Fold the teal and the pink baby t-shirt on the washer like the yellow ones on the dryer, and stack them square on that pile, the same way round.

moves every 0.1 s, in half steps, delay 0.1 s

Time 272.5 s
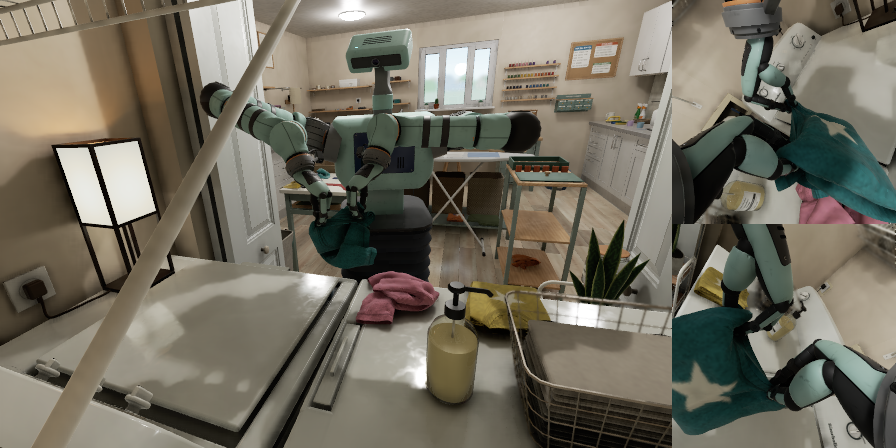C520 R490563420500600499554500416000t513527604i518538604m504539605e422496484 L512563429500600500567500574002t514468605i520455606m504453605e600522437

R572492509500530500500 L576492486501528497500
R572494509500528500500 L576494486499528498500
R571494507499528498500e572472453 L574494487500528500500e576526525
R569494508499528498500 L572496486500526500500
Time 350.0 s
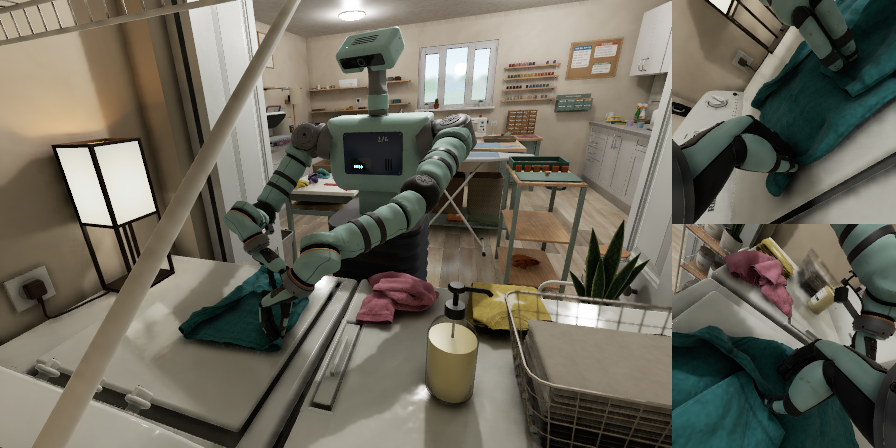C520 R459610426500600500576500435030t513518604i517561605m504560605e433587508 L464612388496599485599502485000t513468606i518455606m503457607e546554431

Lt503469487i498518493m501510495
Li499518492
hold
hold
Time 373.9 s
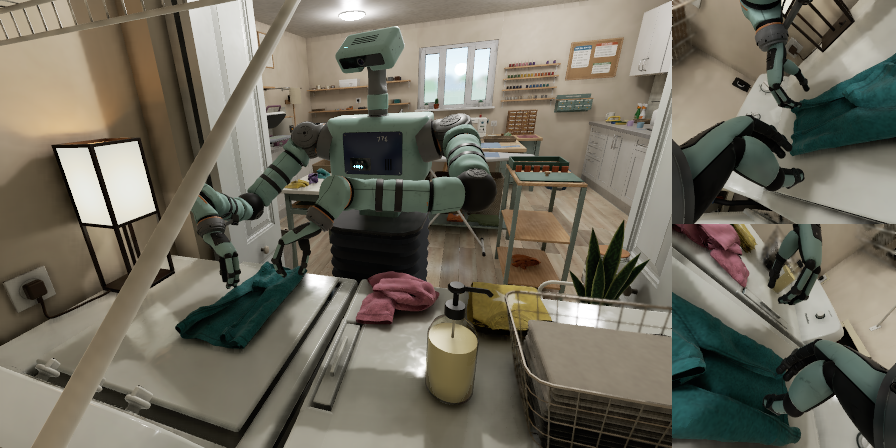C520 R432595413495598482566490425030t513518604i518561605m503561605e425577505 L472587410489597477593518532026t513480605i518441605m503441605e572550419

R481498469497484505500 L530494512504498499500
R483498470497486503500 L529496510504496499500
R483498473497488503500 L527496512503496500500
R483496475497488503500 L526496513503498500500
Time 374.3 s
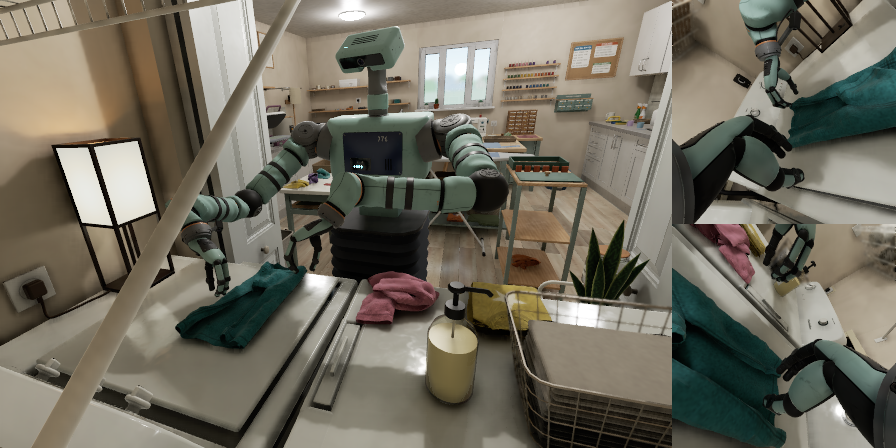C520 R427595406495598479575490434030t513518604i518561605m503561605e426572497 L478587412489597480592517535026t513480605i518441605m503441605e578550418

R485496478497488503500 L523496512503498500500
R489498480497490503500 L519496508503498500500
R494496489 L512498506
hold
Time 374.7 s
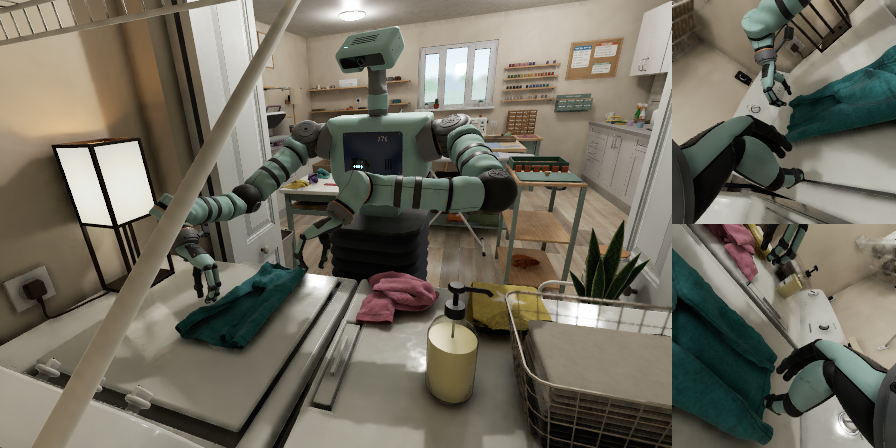C520 R424596401496597476581489442030t513518604i518561605m503561605e428566490 L483587414489598482591517537026t513480605i518441605m503441605e582550418

hold
R503498503
hold
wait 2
L500498500
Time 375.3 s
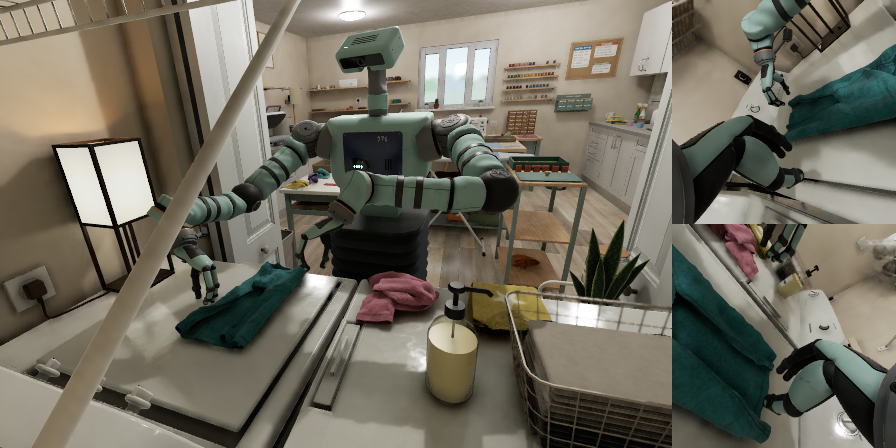C520 R423596400496597476581489442030t513518604i518561605m503561605e428566490 L483587414489598482591517537026t513480605i518441605m503441605e583550418

hold
hold
hold
R497496503500498503500t500498500i500502500m500502500
R491498505500496503500
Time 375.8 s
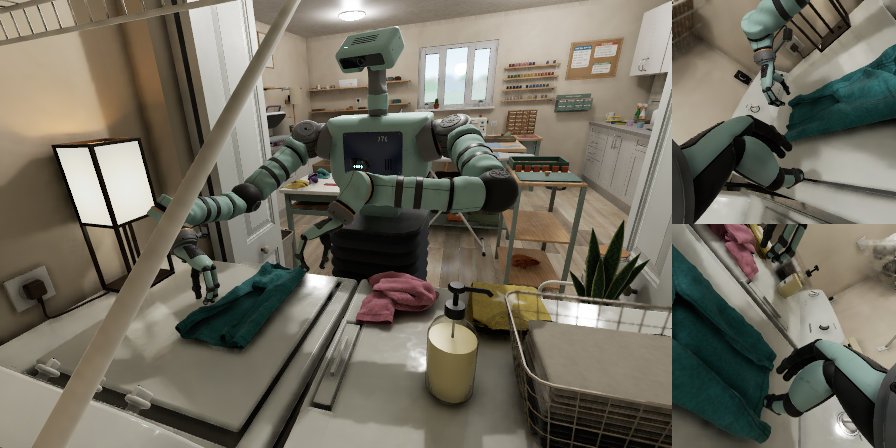C520 R423596400495597476581490442031t513517604i518561605m503561605e428566490 L483587414489598482591517537026t513480605i518441605m503441605e583550418

R489502506501494502500
R488506507501492502500
R487510506500492503500
R487512506500492503500
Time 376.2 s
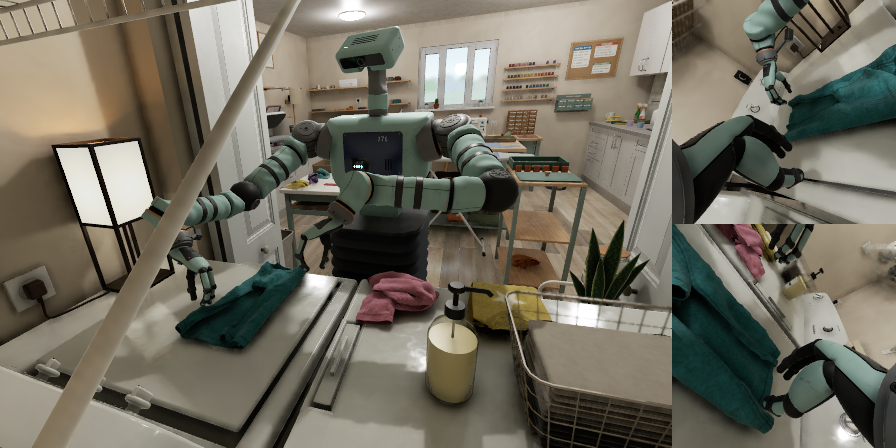C520 R420597401495597476584491446034t513516604i518563605m503563605e428564489 L483587414489598482591517537026t513480605i518441605m503441605e583550418

R488516504500492503500
R491520505501492504500
R494522505501492504500
R497524505501494502500
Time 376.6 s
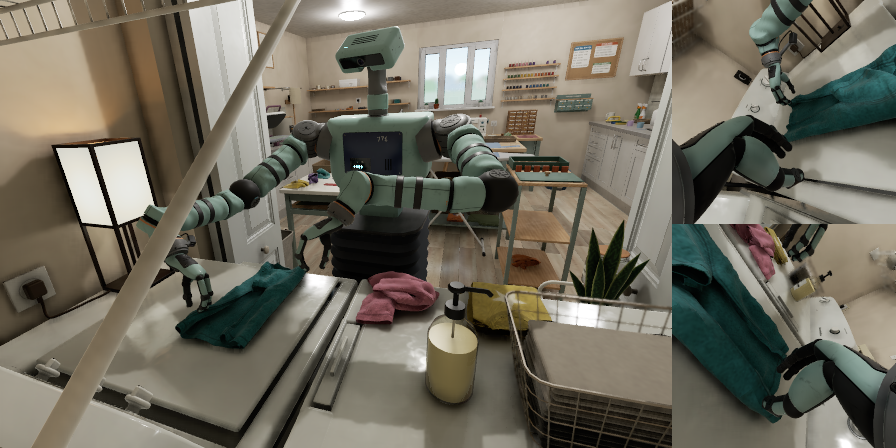C520 R417602401495597476587493452034t513516604i518563605m503563605e429562487 L483587414489598482591517537026t513480605i518441605m503441605e583550418

R498524504
R500524503
R501524504
R503520503
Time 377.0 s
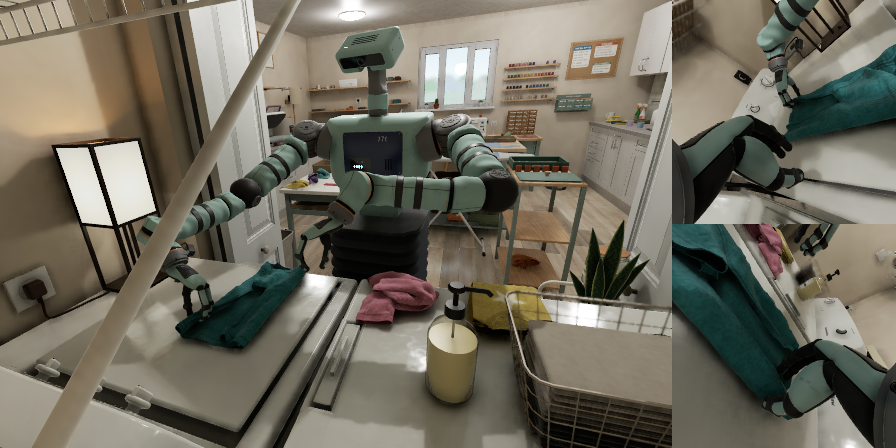C520 R416608402495597477588493453034t513516604i518563605m503563605e430561485 L483587414489598482591517537026t513480605i518441605m503441605e583550418

R503510503
hold
hold
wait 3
R504494505
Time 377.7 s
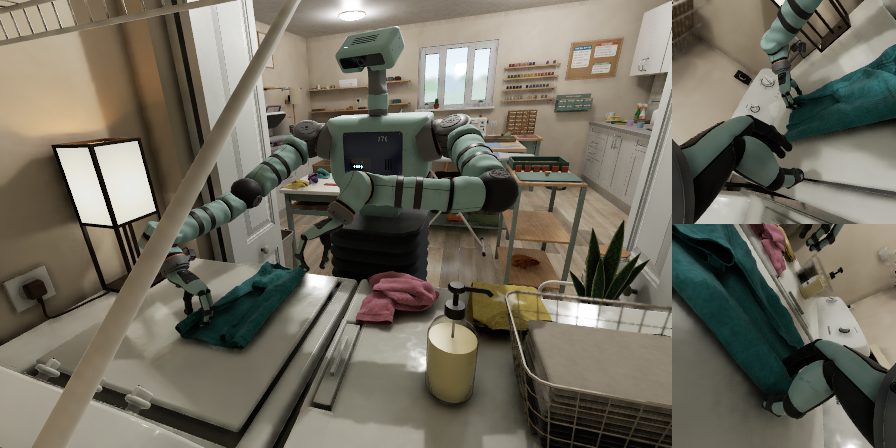C520 R416611402495597477588494453034t513516604i518563605m503563605e431561484 L483587414489598482591517537026t513480605i518441605m503441605e583550418

hold
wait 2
Rt500506500i500495500m500495500
R504496502
Ri500495500m500495500
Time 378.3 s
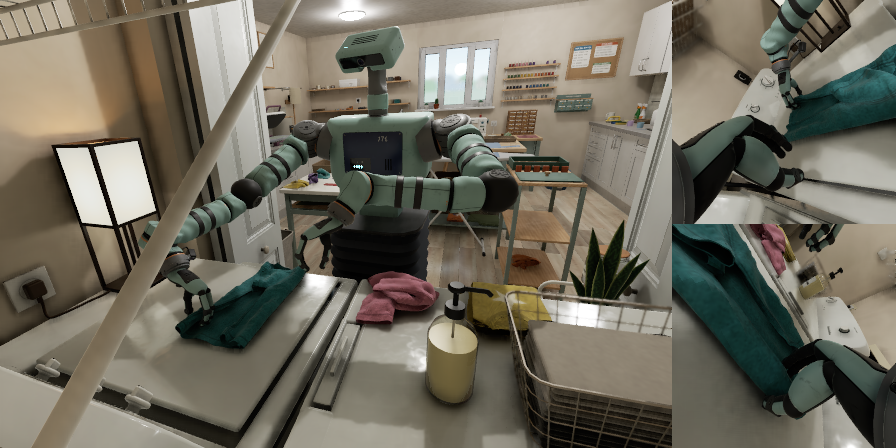C520 R416611402495597477588494453032t513517604i518562605m503562605e431561484 L483587414489598482591517537026t513480605i518441605m503441605e583550418

Rt500505500i500495500m500495500
Rt500504500i500495500m500495500
Rt500504500i500495500m500495500
R504496505t500504500i500495500m500495500
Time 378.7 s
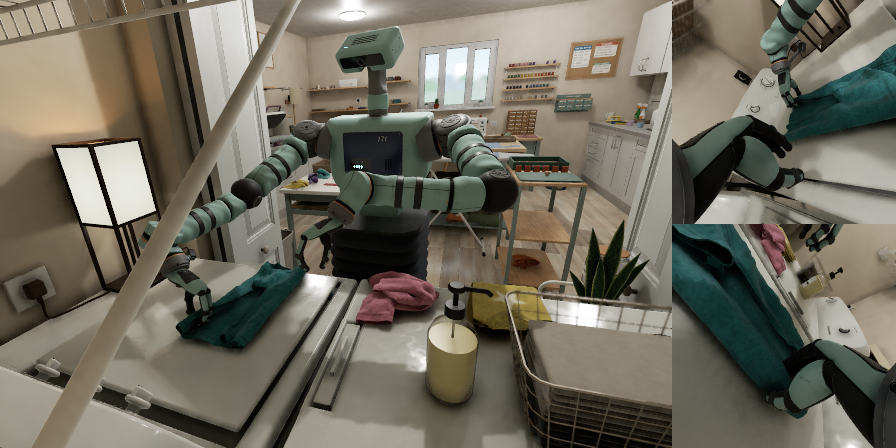C520 R417611402495597477588494453019t513523605i518555605m503555605e431561484 L483587414489598482591517537026t513480605i518441605m503441605e583550418

Rt500504500i500495500m500495500
Rt500504500i500494500m500495500
Rt500505500i500494500m500495500
Rt500505500i500494500m500495500
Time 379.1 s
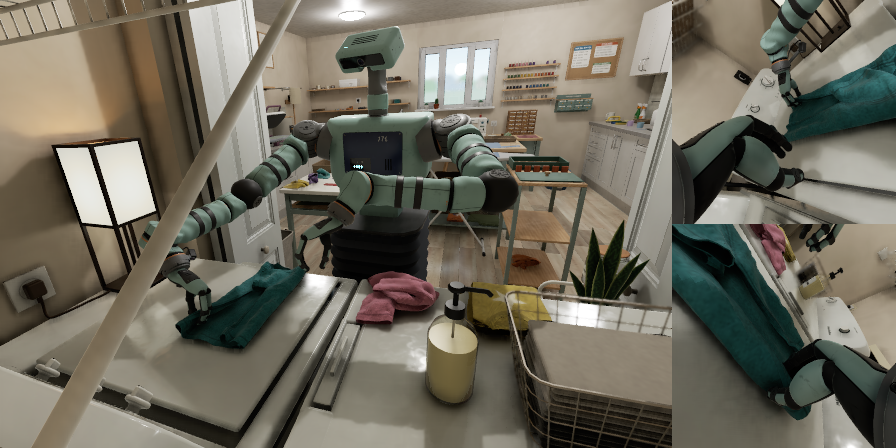C520 R417611402495597477588494453008t513528605i518549606m503549605e431561484 L483587414489598482591517537026t513480605i518441605m503441605e583550418

Rt500505500i500494499m500495500
Rt500505500i500493499m500494500
Rt500506500m500494500
Rt500507499i499494498m500494499
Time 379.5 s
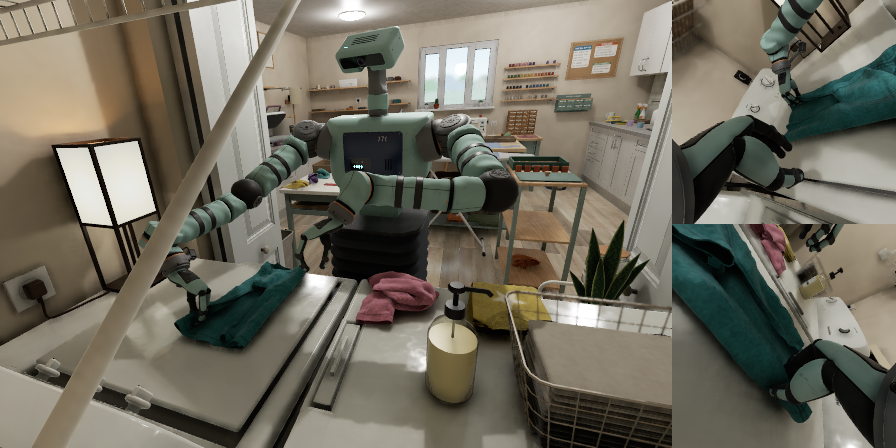C520 R417611402495597477588494453000t513531605i519544606m503543606e431561484 L483587414489598482591517537026t513480605i518441605m503441605e583550418

Rt500513496i498492497m501494497
Rt502523491i497487494m501492495
Rt503530487i497482491m501490494
hold
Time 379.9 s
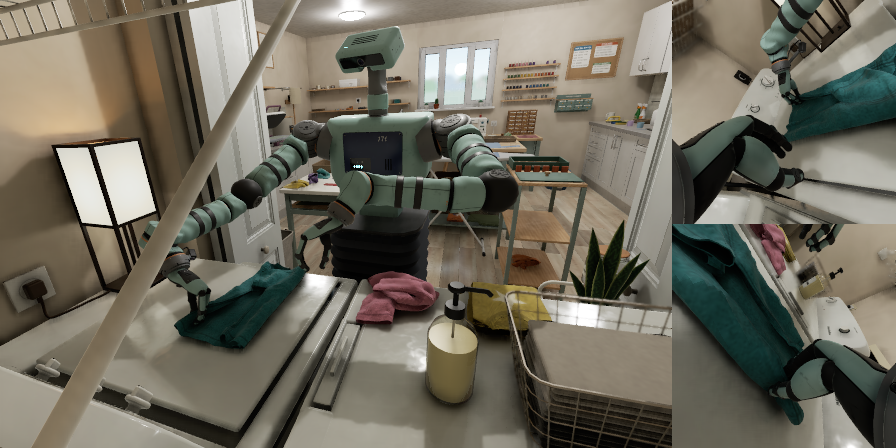C520 R417611402495597477588494453000t513532606i519542605m503540606e431561484 L483587414489598482591517537026t513480605i518441605m503441605e583550418

R504496502i495484492
hold
hold
R505494503
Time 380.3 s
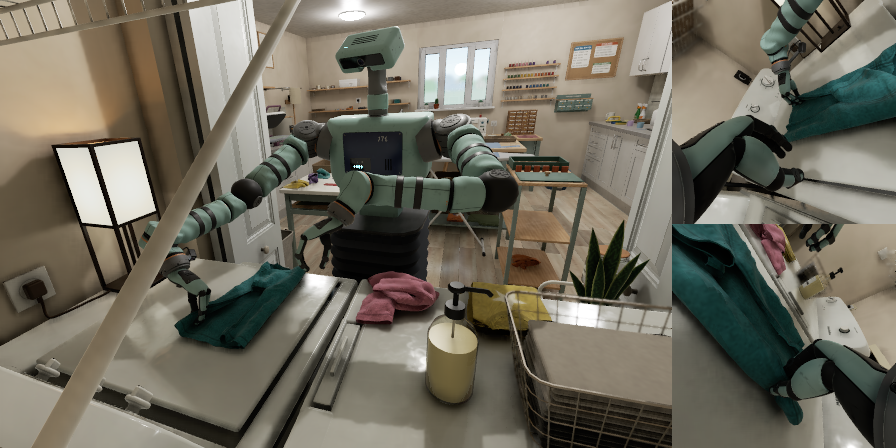C520 R417611402495597477588494453000t512533606i519541605m504541606e431561484 L483587414489598482591517537026t513480605i518441605m503441605e583550418

hold
R504496502
R504496502
hold
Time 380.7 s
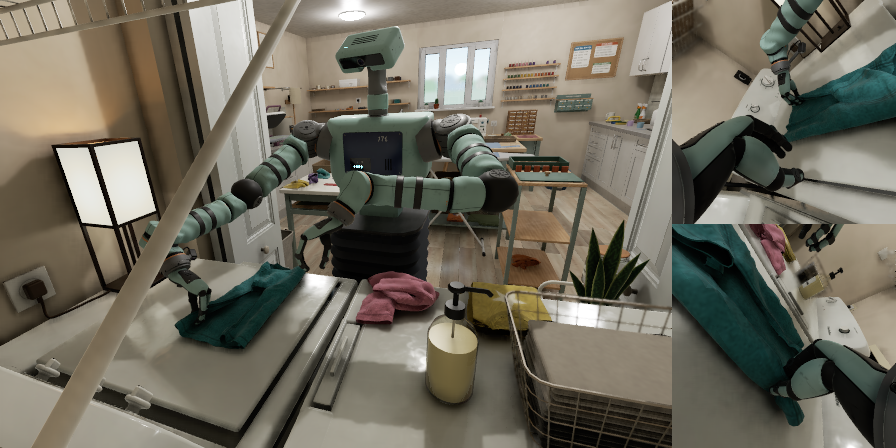C520 R417611401495597477588494453000t512533606i519541605m504541606e431561484 L483587414489598482591517537026t513480605i518441605m503441605e583550418

R505496503
hold
hold
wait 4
R506490501500500503500
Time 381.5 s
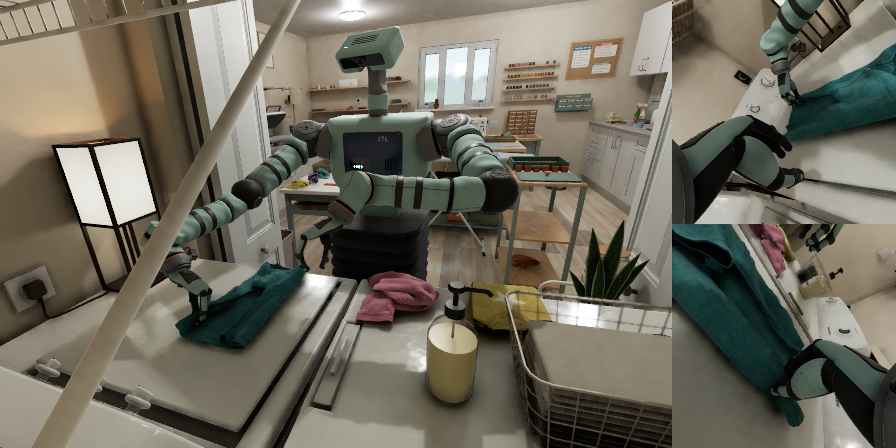C520 R417611401495597477588494453000t512533606i519541605m504541606e431562484 L483587414489598482591517537026t513480605i518441605m503441605e583550418

R510482500499500506500
R513478500501498507500
R516478500502498509500
R519482498502500512500
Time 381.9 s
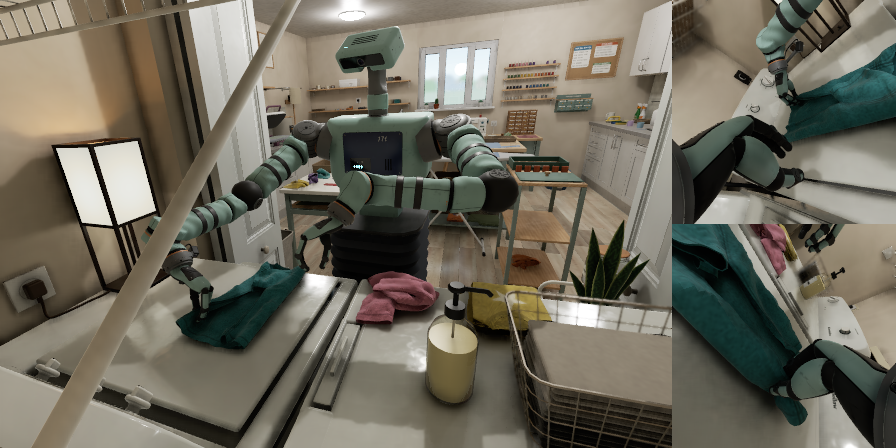C520 R419608401492597477589497454000t512533606i519541605m504541606e431563485 L483587414489598482591517537026t513480605i518441605m503441605e583550418

R520486497502500512500
R520490497503500513500
R520494497504500515500
R520498497503500516500
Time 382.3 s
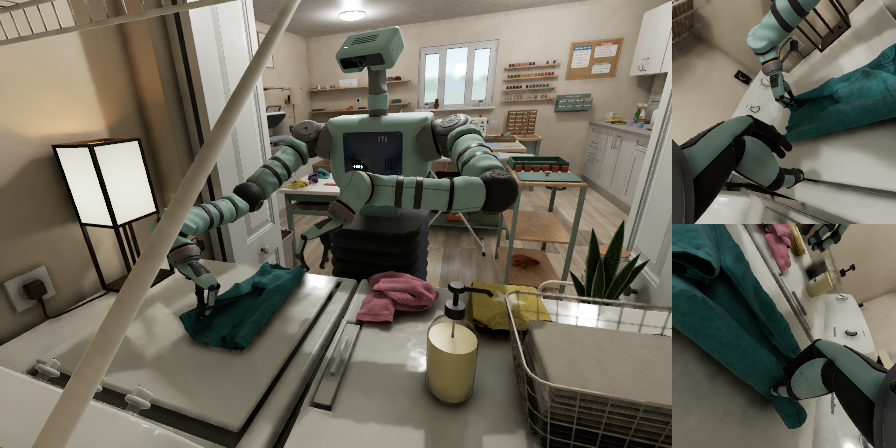C520 R422606400483596479588506454000t512533606i519541605m504541606e431565486 L483587414489598482591517537026t513480605i518441605m503441605e583550418

R520498497503500516500
R519500498504500515500
R517500499503500513500
R514502499502500512500
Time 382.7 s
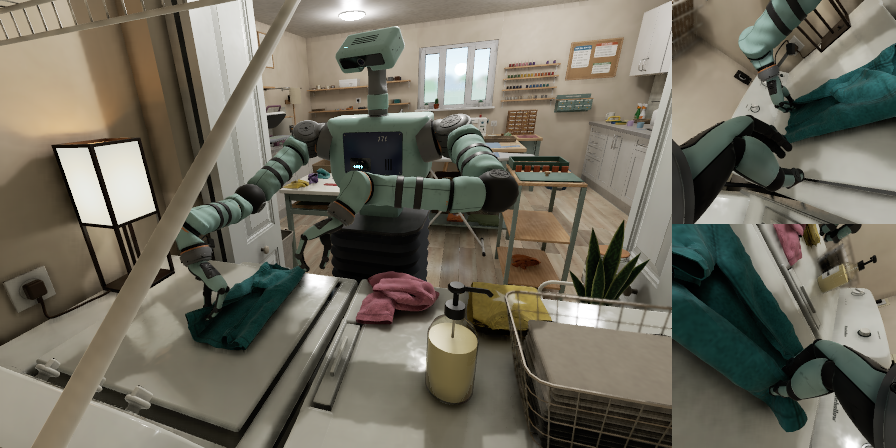C520 R426606399471594481587517454000t512533606i519541605m504541606e432566486 L483587414489598482591517537026t513480605i518441605m503441605e583550418

R513502500501500507500
R508498501501500504500
hold
hold
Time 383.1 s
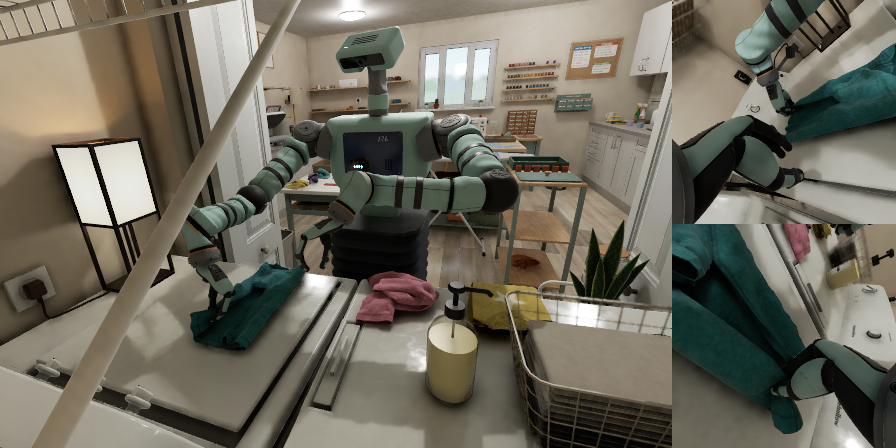C520 R428607398465592482586523454000t512533606i519541605m504541606e433567485 L483587414489598482591517537026t513480605i518441605m503441605e583550418

hold
hold
R504498502499500496500t503527488
R506500501498500494500t502517493i498492496m499497497
R508500501498500494500t501498498i499509500m499512499
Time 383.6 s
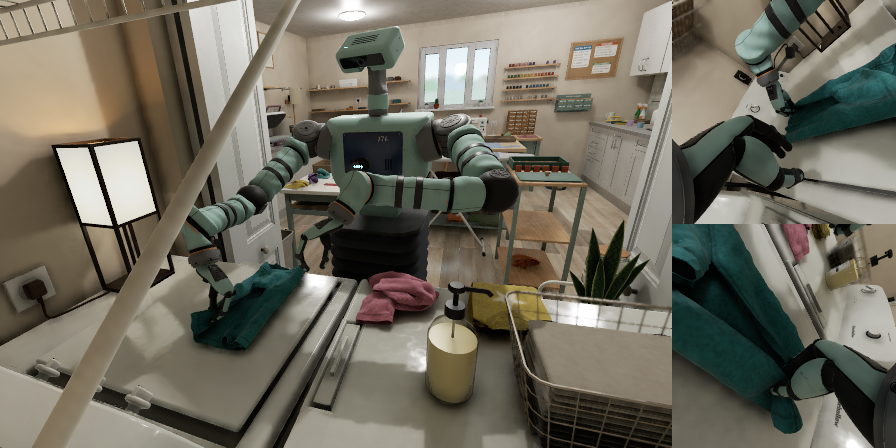C520 R428607398467593482586522454000t512533606i519541605m504541606e434566485 L483587414489598482591517537026t513480605i518441605m503441605e583550418

R507498502498500491500t500484499i500519500m500518499
R503498503498500488500t501480499i499519500m501516499
R500500503497500487500i499516500m500514500
R500500503495500484500t500492500i499507500m500507500
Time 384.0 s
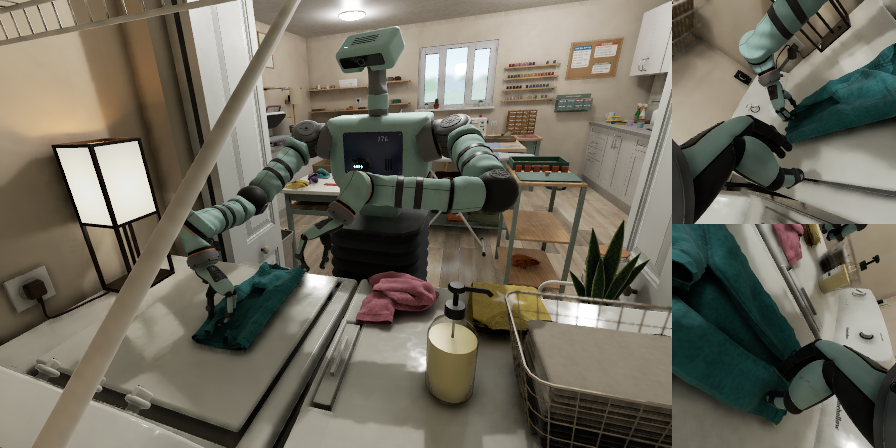C520 R429608398474595481587515454027t513519604i518559606m504558605e434567485 L483587414489598482591517537026t513480605i518441605m503441605e583550418

R500500503495500481500t500498501i500502500
R498498501497500480500
R498500501497500480500t500501500
R498500504495500481500
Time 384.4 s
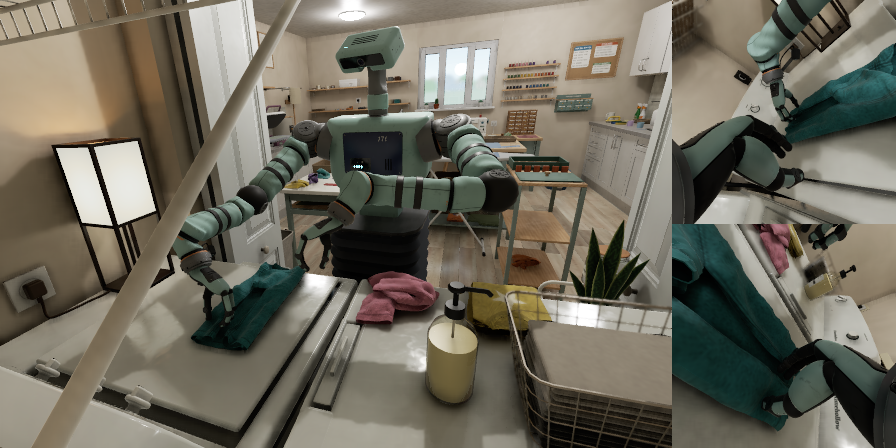C520 R429608398488597478589500454036t513515605i518563606m503563605e434566485 L483587414489598482591517537026t513480605i518441605m503441605e583550418

R498500504495500481500
R498500504497500480500
R500500503495500481500
R503500503496500488500
